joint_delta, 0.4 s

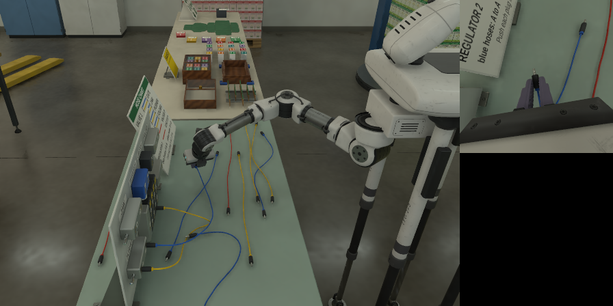R joints 53 98 -102 87 65 -87 106, 843 -225 67, 20 -53 -82, -93 -36 1, 13. Torso joints 613. Base. Camera 763 1075 939, -4 -85 -53, -100 4 1

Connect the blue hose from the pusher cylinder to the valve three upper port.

R532560566575540528372487 T499 B500500500
